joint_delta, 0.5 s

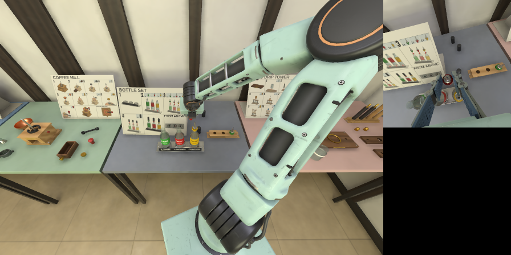R joints 75 31 78 133 88 -36 90, 508 -95 227, 53 -18 -83, -32 -95 0, 29. Torso joints 373. Base. Camera -7 106 729, 63 -25 -74, -37 -93 0

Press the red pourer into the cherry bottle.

R395476515543489447641489 B500500500
